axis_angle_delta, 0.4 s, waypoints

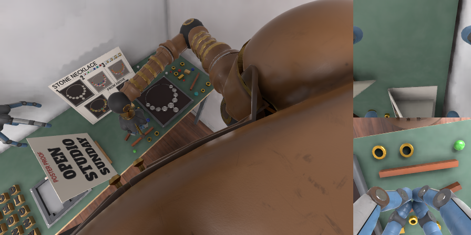R 409 -17 99, 0 0 -100, 73 68 0, 6, tips 0 -12 180, 12 0 181, 0 13 180, -13 0 180. L 737 418 167, 2 -20 -98, 68 72 -14, 190, tips 0 105 179, 105 0 179, 0 -105 179, -105 0 179. Base. Camera 84 -34 811, 31 -25 -92, -61 -79 0

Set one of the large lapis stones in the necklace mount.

right position: 5.1 -7.3 1.5; rotation: -0.97 0.11 -0.20 0.3; gripper: 0.0; thumb: 0.0 0.8 -0.2; index: -1.0 0.0 -0.4; middle: 0.0 -1.1 -0.4; ring: 1.1 0.0 -0.4
left position: 0.0 0.0 0.0; rotation: 0.97 0.25 -0.03 0.1; gripper: 19.0; thumb: 0.0 0.0 0.0; index: 0.0 0.0 0.1; middle: 0.0 0.0 0.1; ring: 0.0 0.0 0.1
base: 0.0 0.0 0.0
